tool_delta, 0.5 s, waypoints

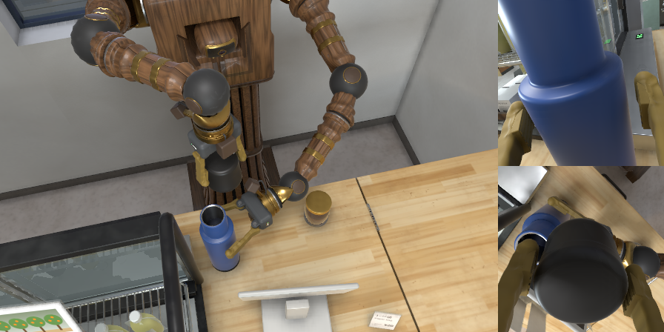R -91 674 435, 0 100 0, 79 0 62, 76. L -115 859 370, -84 5 -54, -54 0 84, 93. Camera 1929, -5 84 54, 100 5 0

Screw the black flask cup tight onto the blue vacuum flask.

R499501501500500501491 L499500509501499501500
